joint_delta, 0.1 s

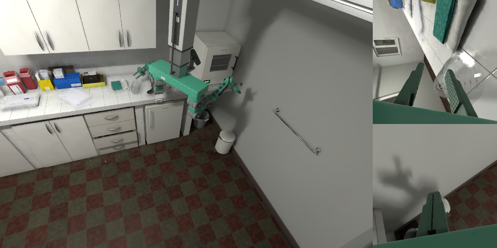R joints 8 8 91 19 -1 -95 -111, 640 -445 300, 49 -56 -67, -79 -61 -7, 0. L joints 57 19 61 12 57 147 -65, 106 773 146, -89 14 -43, 37 -29 -88, 44. Torso joints 401. Base. Camera -1192 -915 1512, 59 36 -72, 62 -78 12

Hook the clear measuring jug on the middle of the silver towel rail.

R500500500500500500500501 L514491471511511494536500 B500500500
